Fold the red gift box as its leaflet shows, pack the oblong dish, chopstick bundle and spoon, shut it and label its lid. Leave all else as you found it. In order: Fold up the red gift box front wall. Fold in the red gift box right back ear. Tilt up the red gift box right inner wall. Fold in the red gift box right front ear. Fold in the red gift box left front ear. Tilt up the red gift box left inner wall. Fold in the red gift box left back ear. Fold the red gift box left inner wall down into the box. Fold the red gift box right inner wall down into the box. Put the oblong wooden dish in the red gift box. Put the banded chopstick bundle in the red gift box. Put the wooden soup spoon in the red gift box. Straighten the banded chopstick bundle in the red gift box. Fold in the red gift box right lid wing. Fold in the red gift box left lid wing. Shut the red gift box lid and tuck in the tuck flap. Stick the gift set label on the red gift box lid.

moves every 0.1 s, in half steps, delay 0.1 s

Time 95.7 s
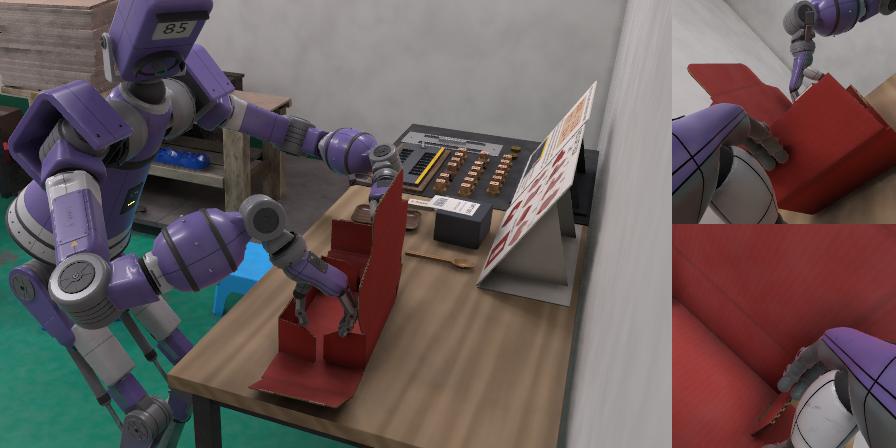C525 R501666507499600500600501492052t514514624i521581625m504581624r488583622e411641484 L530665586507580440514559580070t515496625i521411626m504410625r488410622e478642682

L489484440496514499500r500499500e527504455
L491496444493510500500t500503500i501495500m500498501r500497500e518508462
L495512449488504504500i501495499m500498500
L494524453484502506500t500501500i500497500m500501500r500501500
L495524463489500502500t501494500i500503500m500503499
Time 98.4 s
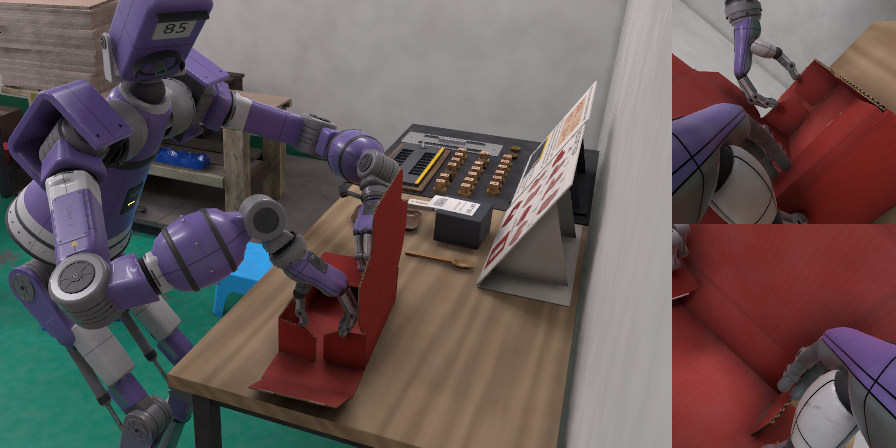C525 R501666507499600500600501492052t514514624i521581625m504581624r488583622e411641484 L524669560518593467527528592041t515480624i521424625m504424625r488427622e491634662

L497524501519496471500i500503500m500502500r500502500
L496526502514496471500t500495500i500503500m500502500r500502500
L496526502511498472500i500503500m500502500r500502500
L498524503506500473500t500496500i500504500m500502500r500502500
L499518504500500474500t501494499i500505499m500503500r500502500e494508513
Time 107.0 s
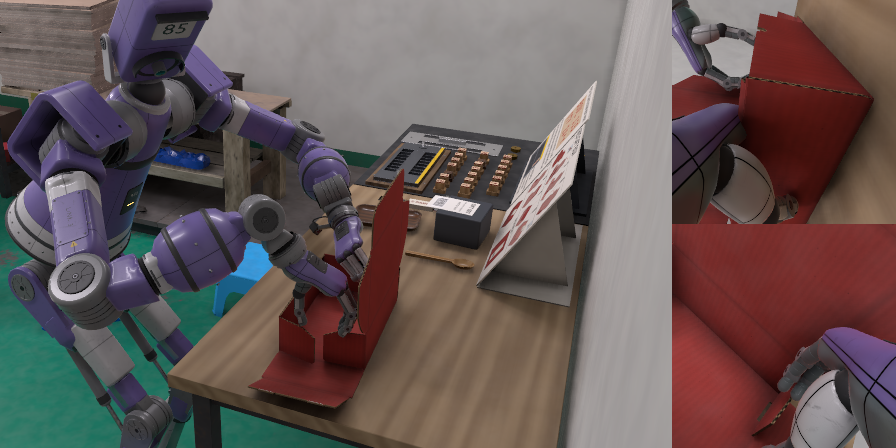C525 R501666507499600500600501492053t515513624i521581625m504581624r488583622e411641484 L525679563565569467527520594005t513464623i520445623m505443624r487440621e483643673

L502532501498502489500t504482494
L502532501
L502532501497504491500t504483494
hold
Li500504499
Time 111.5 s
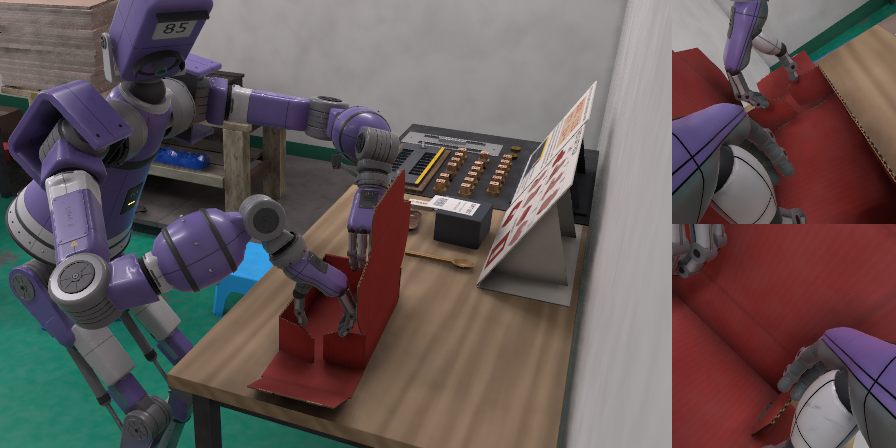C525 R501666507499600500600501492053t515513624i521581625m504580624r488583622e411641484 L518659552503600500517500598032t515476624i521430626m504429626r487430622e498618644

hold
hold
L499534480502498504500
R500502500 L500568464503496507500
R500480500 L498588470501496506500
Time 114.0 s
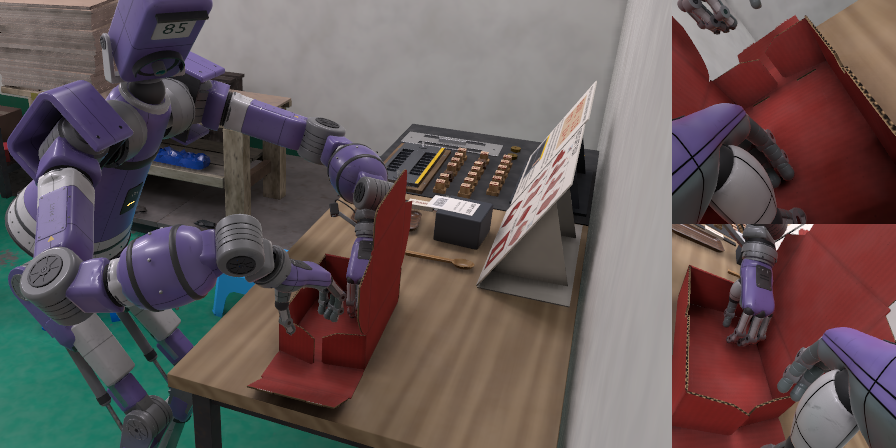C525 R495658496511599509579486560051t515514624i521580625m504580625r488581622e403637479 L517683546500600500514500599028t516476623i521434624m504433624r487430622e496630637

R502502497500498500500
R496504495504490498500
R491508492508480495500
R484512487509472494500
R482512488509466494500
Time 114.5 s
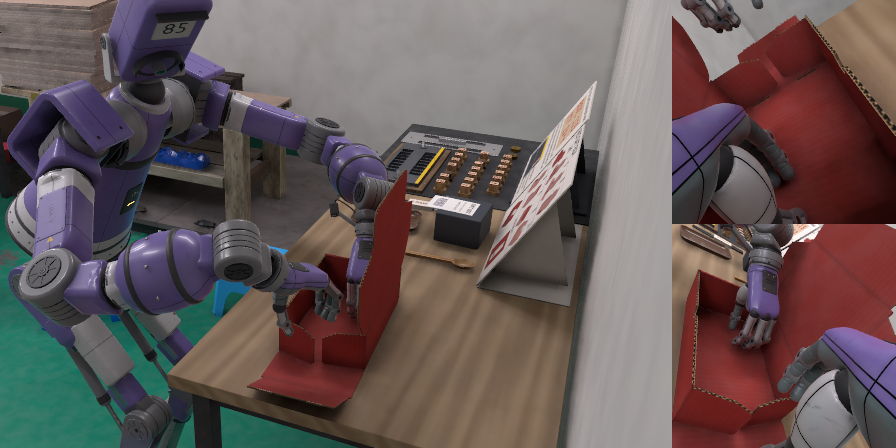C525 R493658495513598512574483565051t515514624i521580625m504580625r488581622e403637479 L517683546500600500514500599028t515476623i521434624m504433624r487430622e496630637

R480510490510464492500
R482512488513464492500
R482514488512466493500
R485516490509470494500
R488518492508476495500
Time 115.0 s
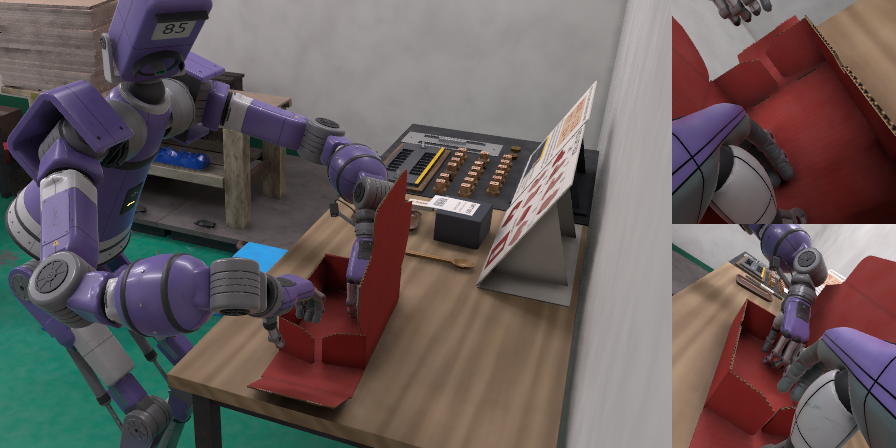C525 R488661493514596526548471583051t515514624i521580625m504580625r488581622e406639481 L517683546500600500514500599028t515476623i521434624m504433624r487430622e496630637

R493522493506482499500
R498538496503490499500
R502554501500496500500e500512507
R506550513e497514505
R510532525
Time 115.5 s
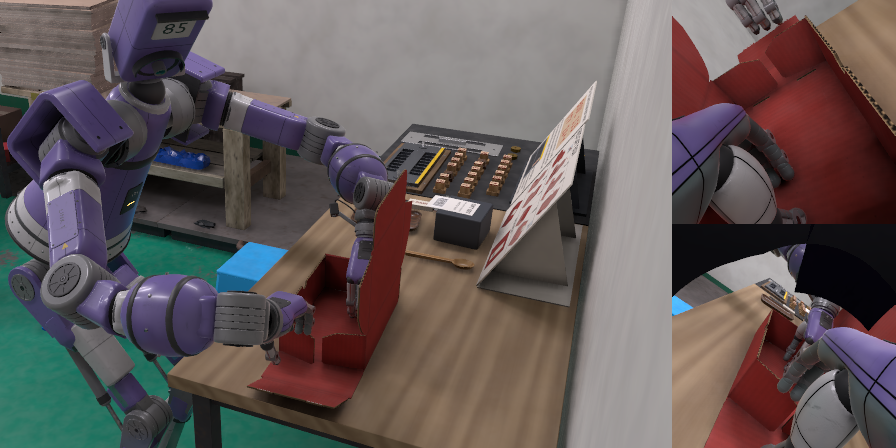C525 R486667492513594532535466587051t515514624i521580625m504580625r488581622e409641483 L517683546500600500514500599028t515476623i521434624m504433624r487430622e496629637

R517516544500500500500
R522506557
R519502551
R510500528
R496496483
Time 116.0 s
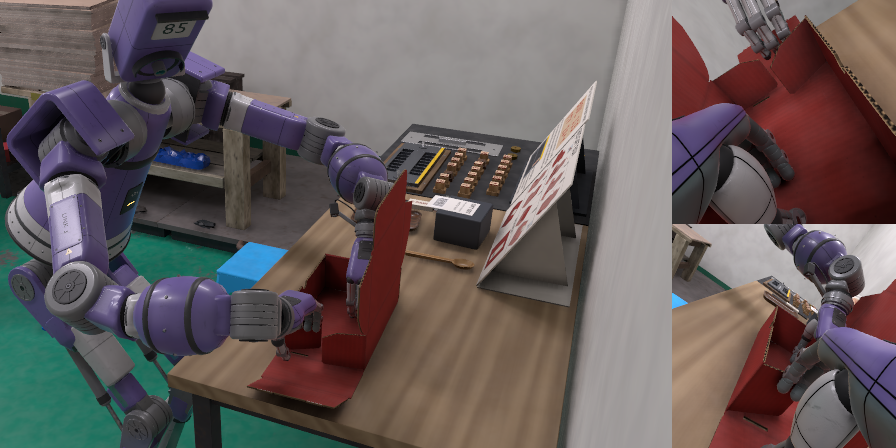C525 R489673504513594532535466587051t515514624i521579625m504580625r488581622e409646485 L517683546500600500514500599028t515476623i521434624m504433624r487430622e496630637

R485486445
R485460431500500500500
R493436434496500502500
R521428435490502505500
R541442433483504508500
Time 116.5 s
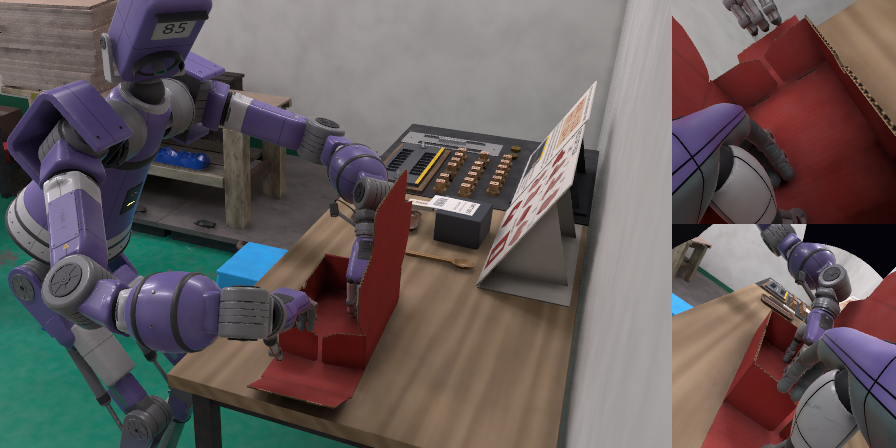C525 R487667494513594531535466587051t515514624i521580625m504580625r488581622e410640483 L517683546500600500514500599028t515476623i521435624m504433624r487430622e496630637

R523486424492502505500
R492534421506500499500
R482570443507500497500
R493584474504500498500
R502578497
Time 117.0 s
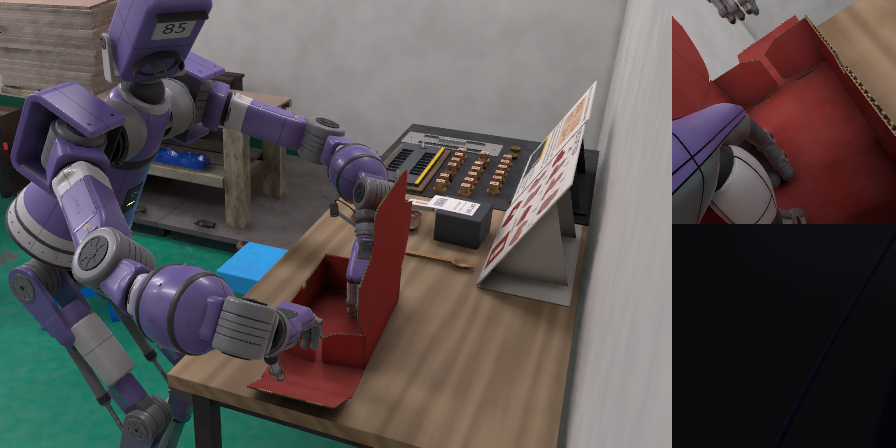C525 R488664475512595529537469588051t515514624i521580625m504580625r488581622e423630484 L517683546500600500514500599028t515477623i521435624m504433624r487430622e496630637

R508560510
R515536531
R519514551497500501500e466536497
R521500556493500503500
R517494551491500503500
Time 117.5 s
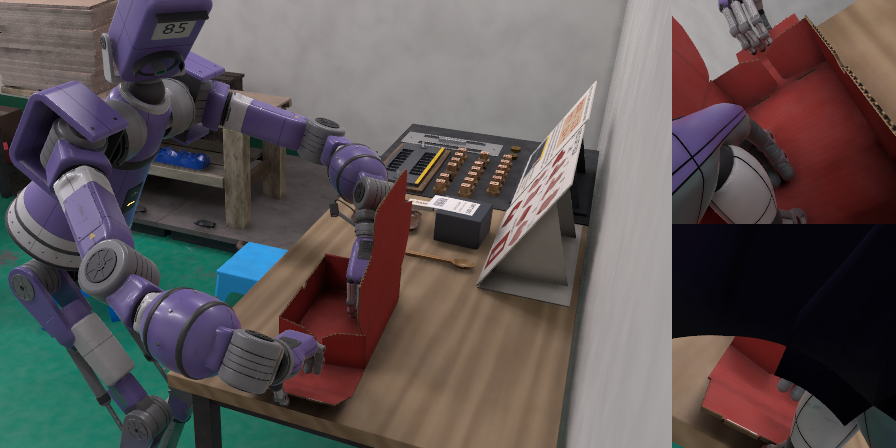C525 R491677481512595528537469588052t515513624i521580625m504580625r488581622e422636486 L517683546500600500514500599028t515476623i521435624m504433624r487430622e496630637

R516486546488500504500
R515480539487500506500
R514476533488500507500
R513478528491502503500
R511478526491500503500
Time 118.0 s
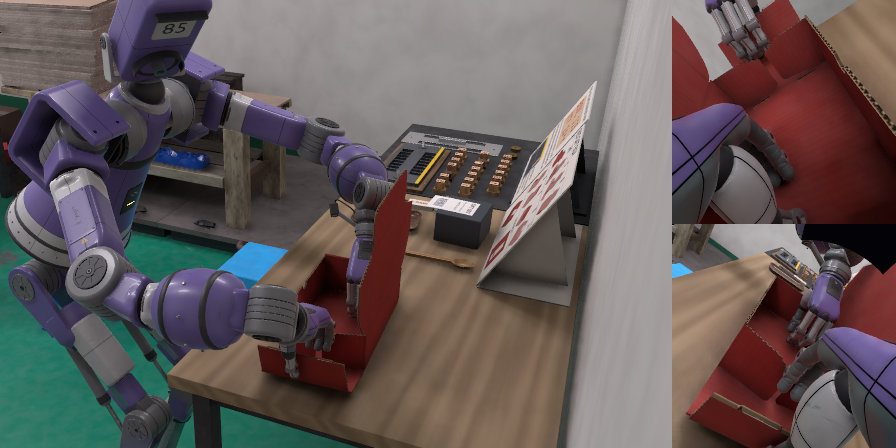C525 R494673492507598517538481591054t515511624i521580625m504580625r488581622e418639485 L517683546500600500514500599028t515476623i521435624m504433624r487430622e496630637

R511480526492500505500t501505500
R514480530492500505500t501507500
R514484533492500505500
R514486533493500503500t501509500
R513486532
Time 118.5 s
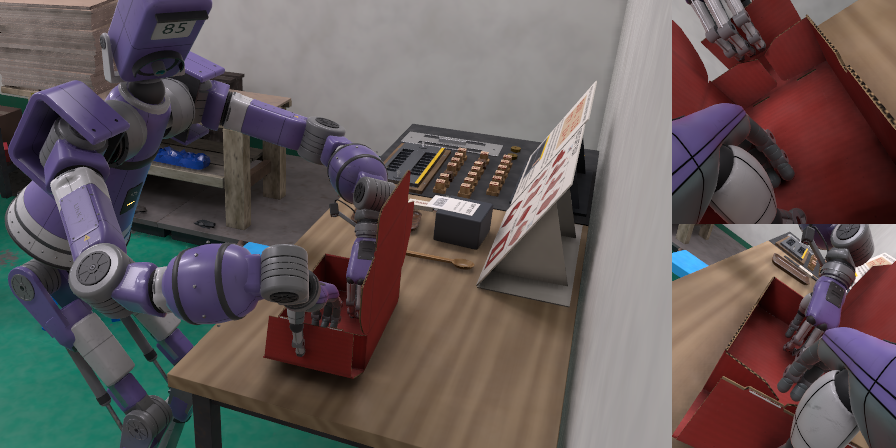C525 R496667498504600509539490592056t514509624i521580625m504580625r488581622e420637485 L517683546500600500514500599028t515477623i521435624m504433624r487430622e496629637

R513486532507500497500t502510500
R512486529516498494500t502510500
R511486524524498492500
R510490521528500490500t501508500
R510494525525500490500t501505500
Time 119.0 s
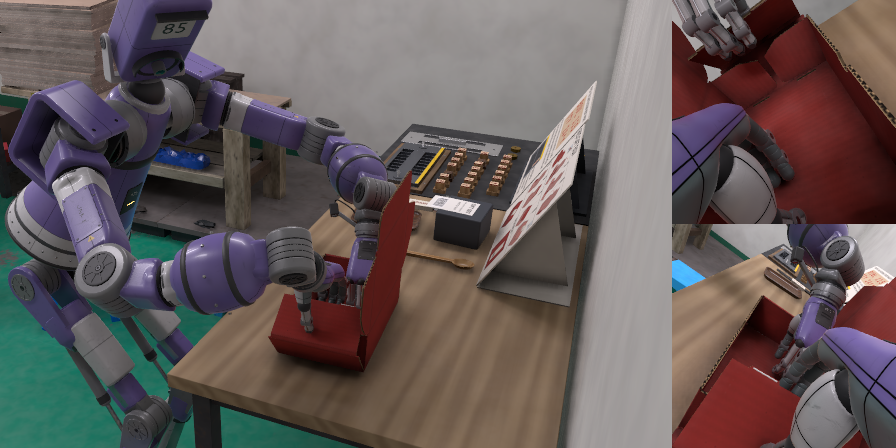C525 R499662507507599516538483591050t515515624i521580625m504580625r488581622e421638487 L517683546500600500514500599028t515476623i521435624m504433624r487430622e496630637

R510496525518500495500
R503484502511500498500t501502500
R494472472t501500500
R485464445507500497500t501499500e492474483
R481464433510500495500t500498500e490472482
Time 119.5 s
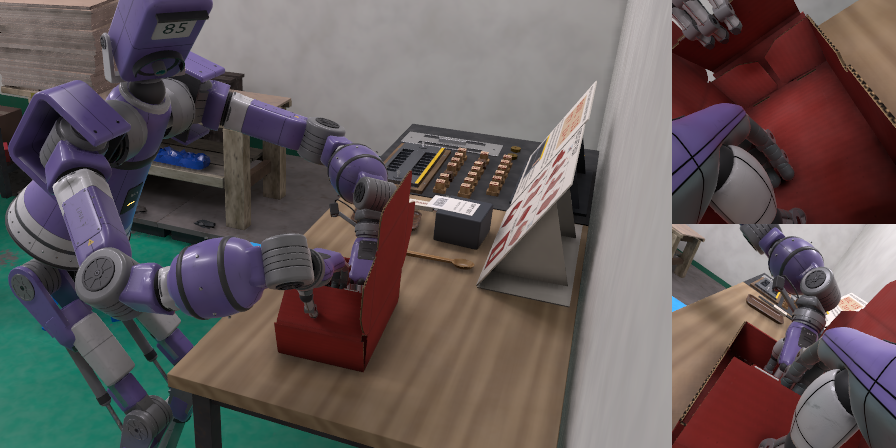C525 R500657510512595528537470588047t516518624i521580625m504580625r488581622e421639487 L517683546500600500514500599028t515476623i521434624m504433624r487430622e496630637

R477476421513500494500t500498500e491476485
R473486413515500495500t499498500
R460496407515500495500t499497500
R452498412512500496500
R468502446506500499500
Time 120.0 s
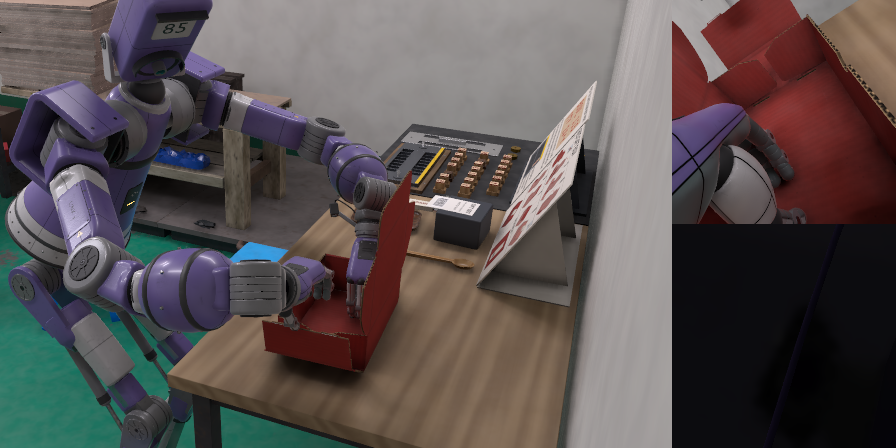C525 R493650491516591538535458584049t515515624i521580625m504580625r488581622e418633483 L517683546500600500514500599028t515476623i521434624m504433624r487430622e496630637

R491502480
hold
R503502499
R502504497498502499500t500497500i500503500m500503500r500503500
R505506484494514498500t500494500i500506500m500506500r500506500
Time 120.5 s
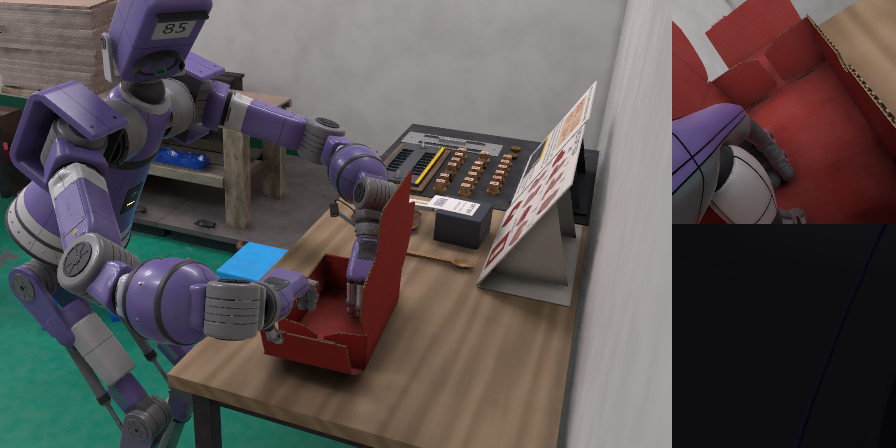C525 R487649482517589542535455582051t515513624i521580625m504580625r488581622e417631482 L517683546500600500514500599028t515476623i521434624m504433624r487430622e496630637

R507510471487526498500t500498500i500502500m500502500r500502500
R507516464485530497500t500495500i500504500m500504500r500504500
R508522462488528492500
R508544462499522483500i500503500
R508564465510514473500t500498500i500502500m500502500r500502499
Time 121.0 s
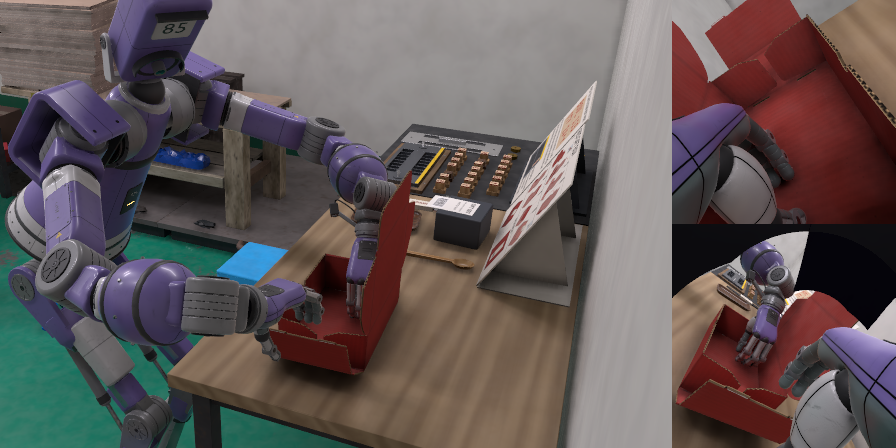C525 R489652475528592529549461578064t515507625i521586625m504586625r488587622e409634480 L517683546500600500514500599028t515476623i521434624m504433624r487430622e496630637

R516574479516506475500
R524566496516502482500i500501500m500502500r500501500
R528536516513496492500
R526508529508490495500t500499500i500501500r500501500
R526490541504484498500
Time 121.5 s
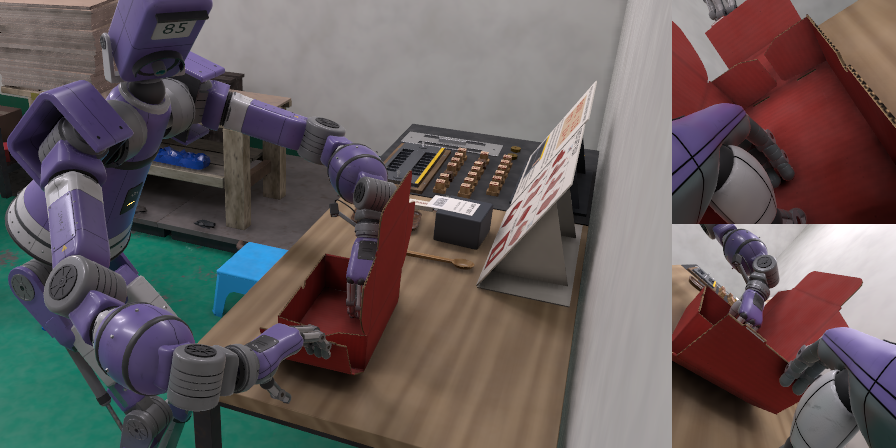C525 R493667472545581537545444569068t515505625i521588625m504589625r488589622e411641484 L517683546500600500514500599028t515476623i521435624m504433624r487430622e496630637

R527484551503480499500t500499500i500501500m500501501r500501500
R528482556503478499500e534490510
R527484561503476499500t500499500i500502500m500501500r500501500e536488511
R528488559503480499500
R528494556506484499500t500497500i500504500m500503500r500503500
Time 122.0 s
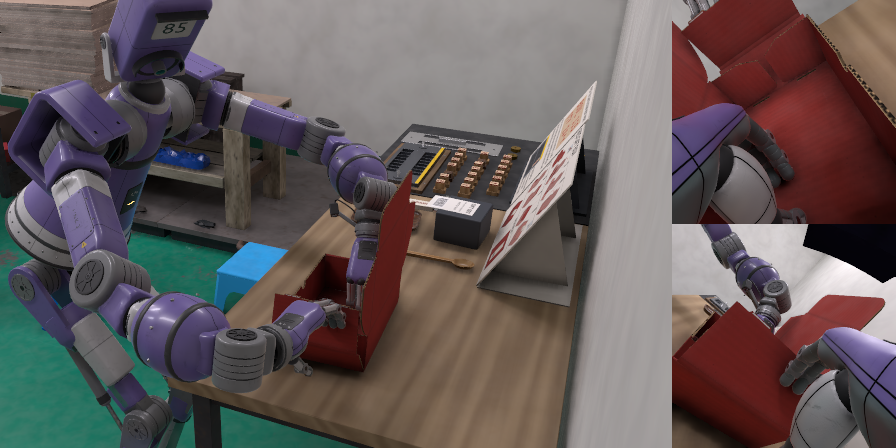C525 R500662486539579547531441574070t515504625i521589625m504590626r488590622e420640487 L517683546500600500514500599028t515476623i521435624m504433624r487430622e496629637

R527508551512490496500t500497500i500505500m500503500
R527524546519494493500t500499500i500502500m500499500r500499500
R521526537t500501500m500498500r500498500
R515516529i500498500m500498500r500498500
R511512524499502502500t500502500r500497500
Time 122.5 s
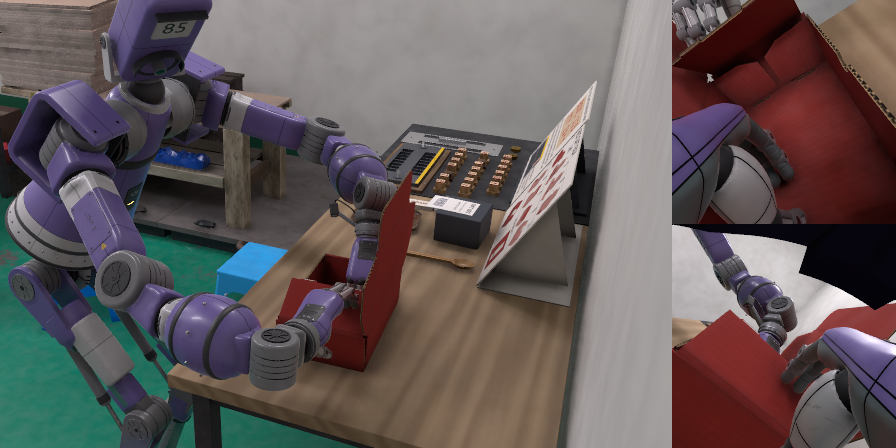C525 R506664500537573558522433570074t515502625i521593625m504591625r488591622e427643493 L517683546500600500514500599028t515476623i521435624m504433624r487430622e496629637

R510510521496500502500t501511501i500493501m500497500r500495500
R509508515494500501500t501521499i499487500m500493499
R507506512493500503500t501523498i499486500m500492499r500496500
R506506509492500505500t501525494i500482498m500489498r500496500
R505506508491500503500t501517496i500483498m500488499r500494500
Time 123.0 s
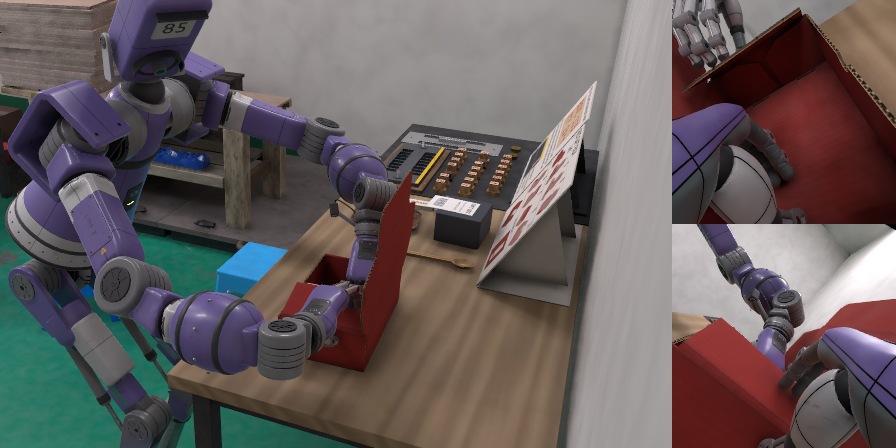C525 R508666505536575555523435573046t516522624i520583626m504584625r488586622e425646494 L517683546500600500514500599028t515476623i521434624m504433624r487430622e496629637

R507504512482500505500t499488501i501501500m500499501
R507506514477500506500t499484502
R507506512485500505500t500484501i501508501
R505506503493500503500t500493500i500505500
Rt500501500
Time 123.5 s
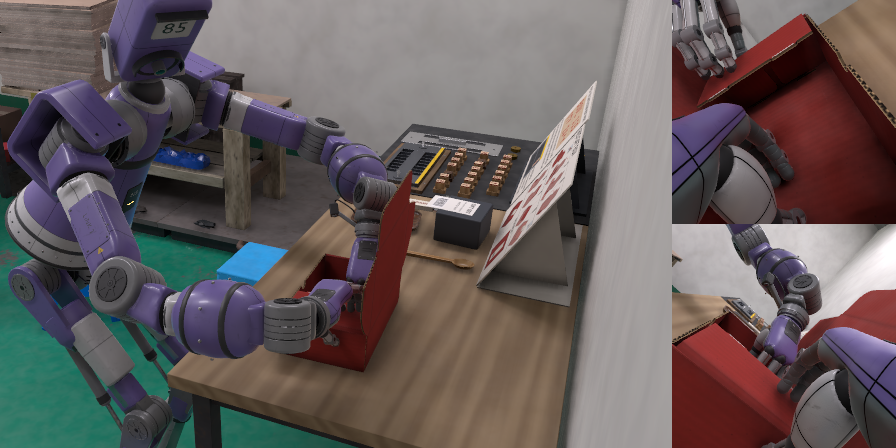C525 R508667507533584544526447581052t515512625i521580625m504579625r488580622e424646492 L517683546500600500514500599028t515476623i521434624m504433624r487430622e496629637

R503504499500500500500t500504500i500501500
R503504499498500499500t500504500i500498500m500498500r500499500
R502504501487502501500t500504499m500499500
R503508502476504501500t501511499i500493500m500497500r500497500
R502510504468504501500t501520497i500487499m500494499
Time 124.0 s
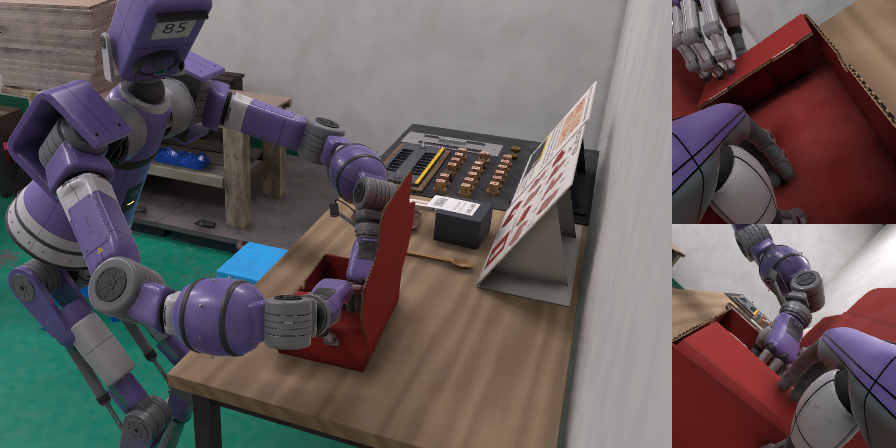C525 R508667507533585541526451583051t515514624i521582625m504579625r488579622e423646492 L517683546500600500514500599028t515476623i521434624m504433624r487430622e496629637

R502512504467504500500t502524495i499484498m500492499r500495500
R501514506466504497500t501515497i500490498m500496499e478494483
R501518506468504494500t501512498i500494499m500496500r500493500
R501522506468504491500
R501528506470504488500t502511498i500494500m500496500r500496500
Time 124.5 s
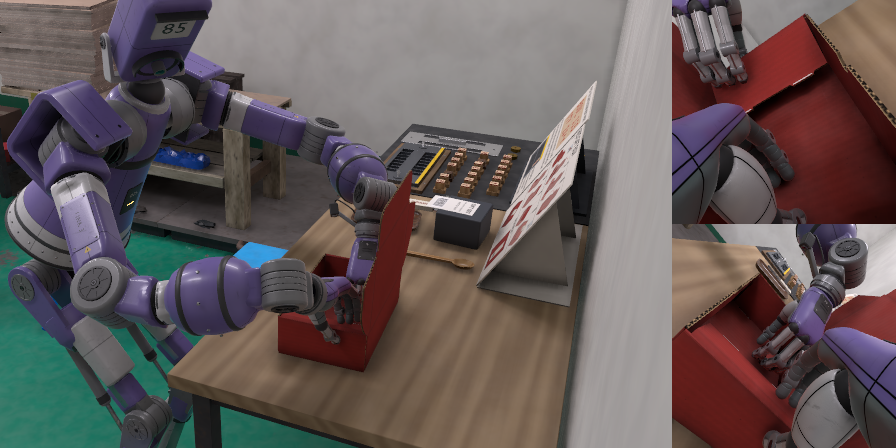C525 R508670507536593511530477593030t514526623i521572624m504571624r488573622e417645488 L517683546500600500514500599028t515477623i521435624m504433624r487430622e496629637

R501532503472504484500t502512497i500494499m500496499r500496500
R499530502476502482500t503514496i500494499m500496499r500496500
R497530501481500481500t503515496i500494499m500496500
R497526501487500480500t503515496i500494499m500497500r500498500
R498522499495500482500t504515496i500493499m500497500
